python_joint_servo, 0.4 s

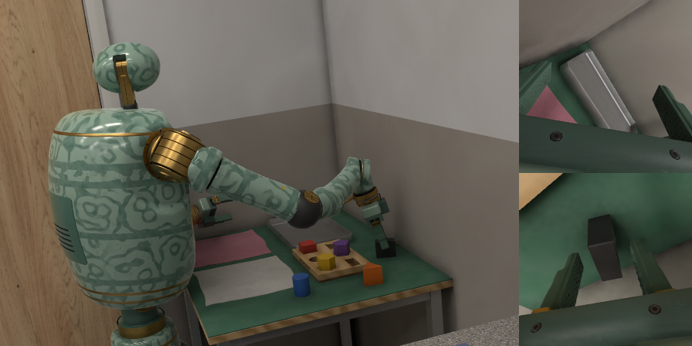R joints 58 25 -44 67 69 -109 -81, 621 -286 47, 21 -16 -97, 64 77 1, 52. L joints -19 5 -2 123 29 -11 27, 450 221 104, 99 -14 -5, -6 -70 71, 110. Torso joints 323. Base. Camera -538 -1502 656, 53 82 -22, 82 -56 -12
right.servo_j([1.020, 0.429, -0.766, 1.162, 1.202, -1.902, -1.420])
right.gripper.move(0.052)
left.servo_j([-0.328, 0.096, -0.029, 2.148, 0.499, -0.198, 0.467])
left.gripper.move(0.110)
torso.move(0.323)
base.move(0.000, 0.000, 0.000)

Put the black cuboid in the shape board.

right.servo_j([1.016, 0.418, -0.776, 1.117, 1.167, -1.843, -1.459])
left.servo_j([-0.328, 0.096, -0.030, 2.147, 0.499, -0.197, 0.466])
